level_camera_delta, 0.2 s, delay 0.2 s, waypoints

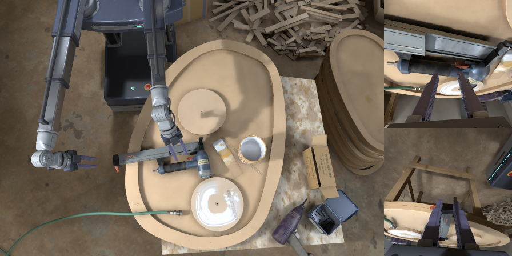R -433 1355 239, 52 85 9, -17 0 98, 21. L -50 1342 269, 29 79 -53, 88 0 48, 39. Camera 1432, 0 96 28, 100 0 0

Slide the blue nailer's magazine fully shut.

R501500500500500501501 L501500485500437501509
